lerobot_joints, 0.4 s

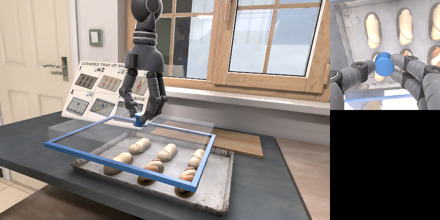R joints 14 132 -52 115 -43 25 -119, 346 -815 143, 2 2 -100, -76 -64 -3, 25, tips 0 -28 176, 15 19 178, -15 20 178. Torso joints 606. Base. Camera -160 -711 281, 92 -31 -24, -31 -95 5
{"j1.pos": 14.3, "j2.pos": 131.6, "j3.pos": -51.6, "j4.pos": 114.6, "j5.pos": -43.3, "j6.pos": 24.8, "j7.pos": -119.2, "grip.pos": 16, "thumb_x.pos": 0.0, "thumb_y.pos": -27.9, "thumb_z.pos": 176.0, "index_x.pos": 15.2, "index_y.pos": 18.7, "index_z.pos": 177.8, "middle_x.pos": -15.2, "middle_y.pos": 19.8, "middle_z.pos": 177.6, "t1.pos": 605.6, "forward.pos": 0.0, "left.pos": 0.0, "turn_left.pos": 0.0}

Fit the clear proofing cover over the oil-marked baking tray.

{"j1.pos": 15.4, "j2.pos": 131.6, "j3.pos": -57.8, "j4.pos": 110.9, "j5.pos": -41.1, "j6.pos": 25.9, "j7.pos": -124.5, "grip.pos": 6, "thumb_x.pos": 0.0, "thumb_y.pos": -10.0, "thumb_z.pos": 169.8, "index_x.pos": 15.2, "index_y.pos": 4.0, "index_z.pos": 171.8, "middle_x.pos": -15.2, "middle_y.pos": 6.1, "middle_z.pos": 172.5, "t1.pos": 605.7, "forward.pos": 0.0, "left.pos": 0.0, "turn_left.pos": 0.0}
